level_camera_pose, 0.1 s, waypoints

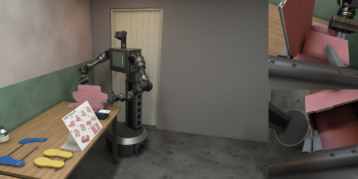R -388 768 2132, 63 77 -9, -17 3 -99, 3. L -323 719 2006, -97 23 12, 12 -1 99, 73. Base. Camera 816, 0 28 96, 100 -1 0
R403692783563577491483503401003 L419680751403523512512499599073 B500500500

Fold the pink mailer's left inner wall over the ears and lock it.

R403692781562578488478503403000 L419683749404526504504500600088
